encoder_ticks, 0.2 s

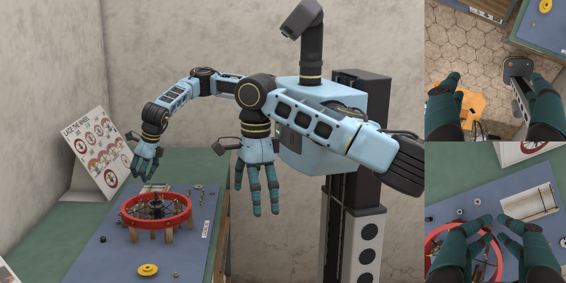R joints 99 50 -107 104 -103 80 5, 522 -242 138, 23 -17 -96, -63 -78 -1, 7, tips 19 -12 130, 19 11 130, -19 11 130, -19 -12 130. L joints 104 88 -76 127 -72 111 -48, 331 341 293, 0 0 -100, 0 -100 0, 112, tips 19 66 131, 19 -66 131, -19 -66 131, -19 66 131. Torso joints 713. Base. Camera 616 1159 683, -22 -93 -30, -97 24 -2
3179,2612,832,3229,874,2953,2104,7,19,-12,130,19,11,130,-19,11,130,-19,-12,130,3230,3052,1178,3495,1226,3313,1506,112,19,66,131,19,-66,131,-19,-66,131,-19,66,131,713,0,0,2048

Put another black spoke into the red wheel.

3203,2789,799,3312,819,2906,1922,9,19,-12,131,19,13,131,-19,13,131,-19,-13,130,3228,3053,1176,3498,1223,3310,1506,112,19,66,131,19,-66,131,-19,-66,131,-19,66,131,715,0,0,2048
